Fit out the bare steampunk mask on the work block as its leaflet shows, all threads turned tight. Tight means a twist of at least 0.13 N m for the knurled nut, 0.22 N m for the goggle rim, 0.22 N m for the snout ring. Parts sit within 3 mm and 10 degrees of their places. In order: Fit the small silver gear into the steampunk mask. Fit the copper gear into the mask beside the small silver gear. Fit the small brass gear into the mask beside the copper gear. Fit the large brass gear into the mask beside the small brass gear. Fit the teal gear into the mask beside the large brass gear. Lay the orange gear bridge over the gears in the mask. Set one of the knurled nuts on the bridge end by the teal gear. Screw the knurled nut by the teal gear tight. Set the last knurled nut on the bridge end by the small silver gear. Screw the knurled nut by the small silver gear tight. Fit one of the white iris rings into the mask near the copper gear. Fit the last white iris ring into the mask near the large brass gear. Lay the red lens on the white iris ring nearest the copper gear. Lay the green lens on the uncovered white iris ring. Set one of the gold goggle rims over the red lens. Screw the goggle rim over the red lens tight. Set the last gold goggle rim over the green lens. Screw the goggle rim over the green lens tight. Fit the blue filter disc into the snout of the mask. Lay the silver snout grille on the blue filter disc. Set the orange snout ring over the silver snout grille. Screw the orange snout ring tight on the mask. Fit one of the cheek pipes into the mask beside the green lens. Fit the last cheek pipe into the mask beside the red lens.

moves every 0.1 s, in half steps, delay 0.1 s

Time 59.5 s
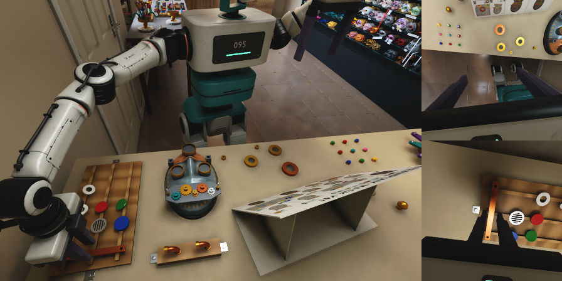C545 R428642291500600500484500599026e430565366 L586560409500600500407500462128e628509469

R502510500
R502522500
R502526498
R502520498
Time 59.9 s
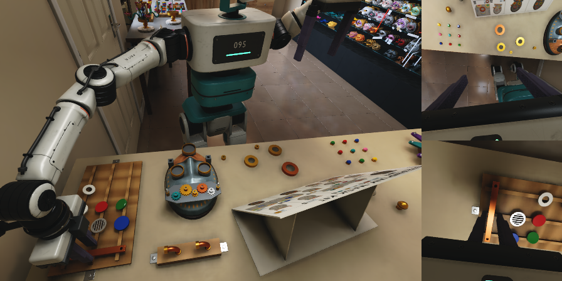C545 R428646291500600500485500599026e431567365 L586560409500600500407500462128e628509469

R502512500
hold
hold
R500500500500500500483
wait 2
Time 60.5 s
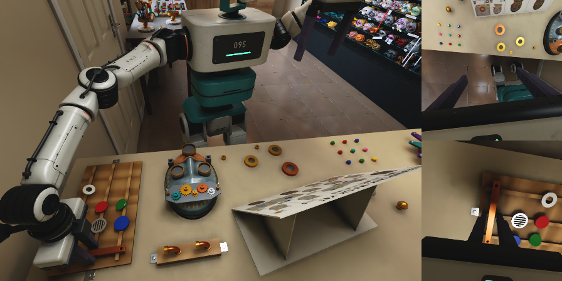C545 R428648291500600500485500599026e432568365 L586560409500600500407500462128e628509469

hold
hold
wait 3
R502478500
R506456501e490470505 Le498500500
